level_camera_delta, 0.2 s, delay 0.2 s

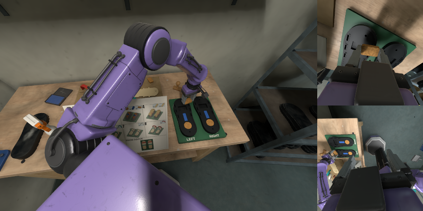R 422 201 89, 0 100 0, 30 0 -95, 94. L 179 572 439, 0 100 0, 92 0 39, 51. Base. Head 34 55. Camera 650, 0 82 57, 100 0 0

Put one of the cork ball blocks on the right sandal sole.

R500500500500500500500 L596501488500527500494 B500500500 E500500
